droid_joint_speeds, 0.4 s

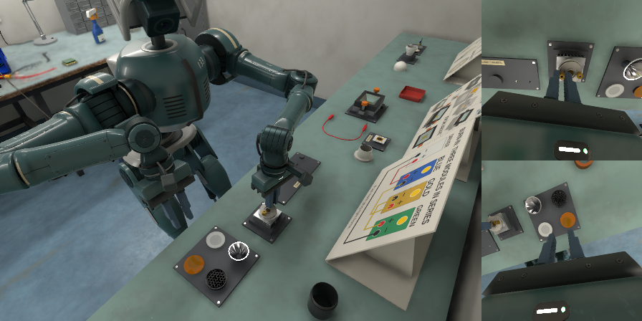R joints 123 75 -112 141 -95 84 72, 353 -271 158, 33 -4 -94, -13 -99 -1, 24. L joints 83 5 -84 81 -97 94 65, 451 -49 75, -1 0 -100, -18 -98 0, 11. Torso joints 325. Base. Camera 714 -489 671, -48 58 -66, 79 62 -3

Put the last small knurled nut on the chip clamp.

[0.00, 0.00, 0.00, 0.00, 0.00, 0.00, 0.00, 0.78, -0.02, 0.00, -0.01, -0.01, -0.01, -0.02, 0.00, 0.94, 0.000, 0.000, 0.000, 0.000]
